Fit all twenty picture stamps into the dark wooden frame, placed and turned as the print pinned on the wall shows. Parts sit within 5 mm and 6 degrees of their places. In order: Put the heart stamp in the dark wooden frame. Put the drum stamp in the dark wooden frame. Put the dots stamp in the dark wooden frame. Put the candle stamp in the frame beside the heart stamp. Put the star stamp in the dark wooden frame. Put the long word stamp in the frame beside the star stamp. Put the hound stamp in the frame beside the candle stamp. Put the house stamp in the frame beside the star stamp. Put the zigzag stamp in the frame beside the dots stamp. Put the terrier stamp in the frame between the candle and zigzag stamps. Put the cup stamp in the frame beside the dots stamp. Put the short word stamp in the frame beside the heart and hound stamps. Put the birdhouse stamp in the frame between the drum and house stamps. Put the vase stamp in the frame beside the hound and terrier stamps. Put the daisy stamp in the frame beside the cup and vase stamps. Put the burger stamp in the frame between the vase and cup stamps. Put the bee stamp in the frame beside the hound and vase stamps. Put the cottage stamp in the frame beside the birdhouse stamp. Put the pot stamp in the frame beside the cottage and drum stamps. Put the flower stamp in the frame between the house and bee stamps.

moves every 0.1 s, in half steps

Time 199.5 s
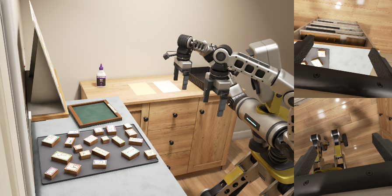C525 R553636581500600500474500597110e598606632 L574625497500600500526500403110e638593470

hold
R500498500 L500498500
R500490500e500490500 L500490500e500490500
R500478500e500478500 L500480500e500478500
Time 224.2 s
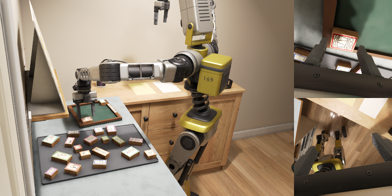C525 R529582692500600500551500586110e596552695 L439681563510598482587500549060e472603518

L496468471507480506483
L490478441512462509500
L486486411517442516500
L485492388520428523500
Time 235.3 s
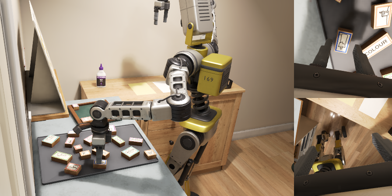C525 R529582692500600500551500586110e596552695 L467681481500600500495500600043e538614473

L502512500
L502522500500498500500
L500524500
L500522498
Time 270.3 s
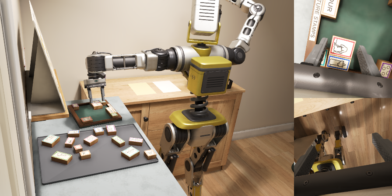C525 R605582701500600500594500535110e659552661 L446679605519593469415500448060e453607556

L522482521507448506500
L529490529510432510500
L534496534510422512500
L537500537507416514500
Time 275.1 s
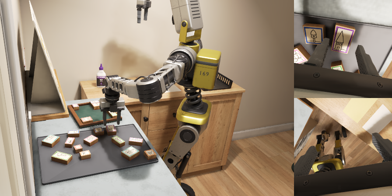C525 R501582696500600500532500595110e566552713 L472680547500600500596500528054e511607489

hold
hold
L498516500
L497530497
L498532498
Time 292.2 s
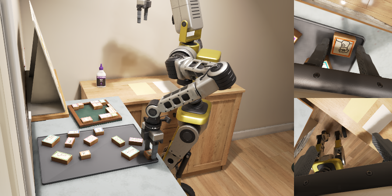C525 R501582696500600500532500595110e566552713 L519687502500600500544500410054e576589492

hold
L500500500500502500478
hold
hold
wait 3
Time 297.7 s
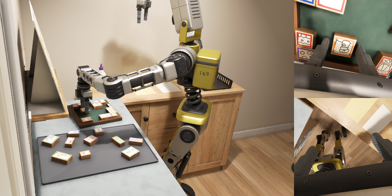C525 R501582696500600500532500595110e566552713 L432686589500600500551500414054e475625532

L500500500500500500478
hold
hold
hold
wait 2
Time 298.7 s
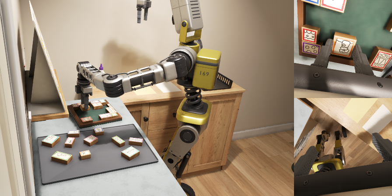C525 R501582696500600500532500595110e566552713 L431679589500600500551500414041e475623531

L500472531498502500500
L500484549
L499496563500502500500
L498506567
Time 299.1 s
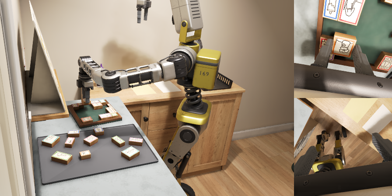C525 R501582696500600500532500595110e566552713 L431676601500600500549500413041e472621539

L497512553500502500500
L499512533
L499510514
L500508502
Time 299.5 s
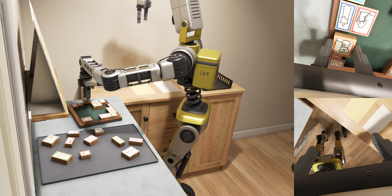C525 R501582696500600500532500595110e566552713 L431679607500600499549499413041e471623547

hold
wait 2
L500502500
L500504502
L500512502
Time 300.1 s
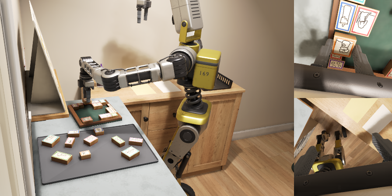C525 R501582696500600500532500595110e566552713 L431679607500600500549500413041e471623547

L502518500
L500522502
L499522504
L500518502
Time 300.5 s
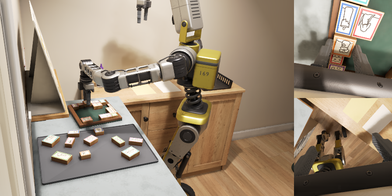C525 R501582696500600500532500595110e566552713 L431684607500600500549499413041e471625548

L500512500
hold
hold
hold
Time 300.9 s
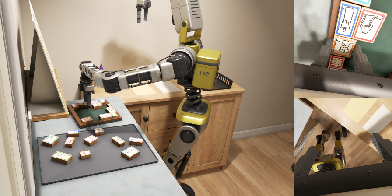C525 R501582696500600500532500595110e566552713 L431686607500600500549499413041e472626548

L500500500500500500510
L500500500500500500509
hold
hold
L500492500
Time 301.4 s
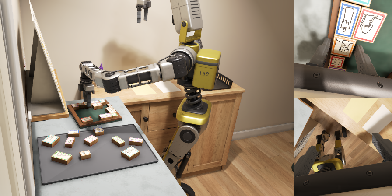C525 R501582696500600500532500595110e566552713 L431686607500600500549499413050e472626548

L500480500
L499470494502496500500
L502470482500488500500
L506474460500470500493
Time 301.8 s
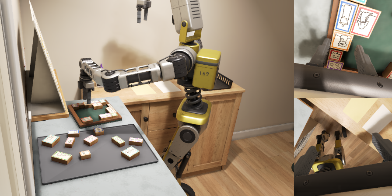C525 R501582696500600500532500595110e566552713 L431680606500600500552500415050e471623546

L512482435500448500500
L517490412500430500500
L518496397500420500500
L520500390500414498500
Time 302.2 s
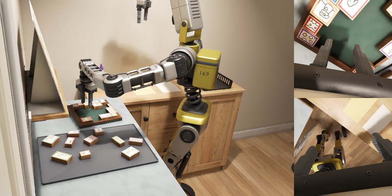C525 R501582696500600500532500595110e566552713 L434677588500600500586500450043e476623528

L520500390500412498500
L520502390500412500500
L520502390500412500500
L520500388500412500500
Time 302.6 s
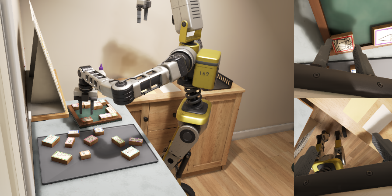C525 R501582696500600500532500595110e566552713 L439678563500600500599500515043e487621509

L520500390500412500500
L520500390498412498500
L520500390500412498500
L520500390500412500500
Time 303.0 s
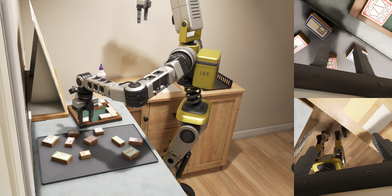C525 R501582696500600500532500595110e566552713 L443678538500600500568500574043e501615496

L520500390500414500500
L520504390500414500500
L520508390498412500500
L519512392498416500500
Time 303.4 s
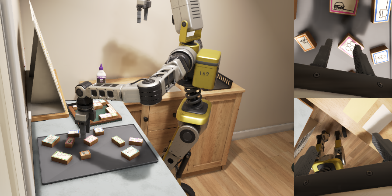C525 R501582696500600500532500595110e566552713 L447678514500600500507500600043e513608489

L518514399500422500500
L513512419500438500500
L509508447500458500500
L506504473500478500500
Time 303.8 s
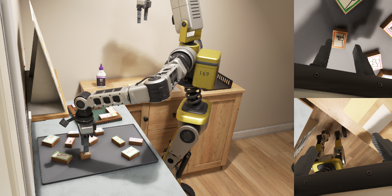C525 R501582696500600500532500595110e566552713 L450681496500600500460500592043e518604487

L502502490500492500500
hold
hold
L500512502
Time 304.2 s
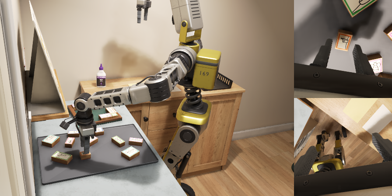C525 R501582696500600500532500595110e566552713 L450681494500600500457500590043e519604486

L500524502
L500528502
L500524500
L500514500
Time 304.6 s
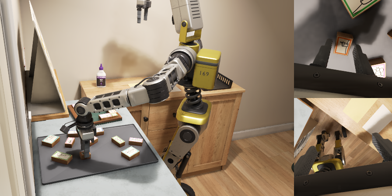C525 R501582696500600500532500595110e566552713 L450686495500600500457500590043e517606487

L500504500
hold
L500498500500500500478
hold
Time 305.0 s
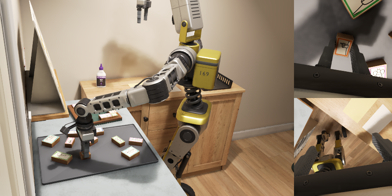C525 R501582696500600500532500595110e566552713 L450687495500600500457500590030e517606487

L500500500
hold
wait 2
L500482500
L500466502
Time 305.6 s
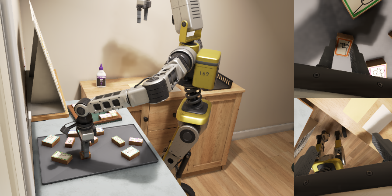C525 R501582696500600500532500595110e566552713 L450686495500600500457500590030e517605487

L499462506500502500500
L495464515500506500500
L485472540500518500500
L479482569500532500500
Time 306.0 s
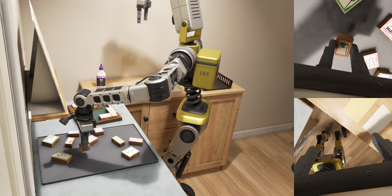C525 R501582696500600500532500595110e566552713 L449678499500600500463500593030e518605487

L469492598500544500500
L463498617500554500500
L461502625500558500500e431538536
L461500625500556500500
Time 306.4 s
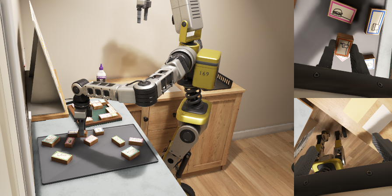C525 R501582696500600500532500595110e566552713 L441677523500600500501500600030e506612492

L461498625500556500500
L463502625500558500500
L461500625500558502500
L461500625502556500500
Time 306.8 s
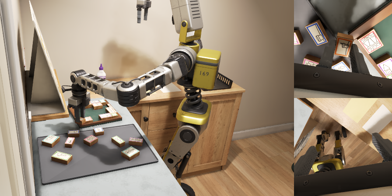C525 R501582696500600500532500595110e566552713 L433677551500600500544500590030e490620507

L463500625502556500500
L463502623500556502500
L465504615500554502500
L467504603500548500500
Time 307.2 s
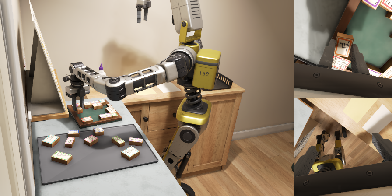C525 R501582696500600500532500595110e566552713 L425677578500600500577500563030e477623528

L476506575500534500500
L486508546502520502500
L494506519502510500500
L499504504
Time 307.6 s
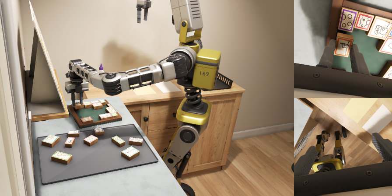C525 R501582696500600500532500595110e566552713 L422679590500600500588500548030e473624539

L500502500
hold
hold
L500502498
L500506498
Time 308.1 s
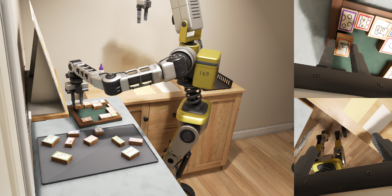C525 R501582696500600500532500595110e566552713 L422679590500600500588500548030e473624539

L500512500
L500518500
L498522500
L498524500
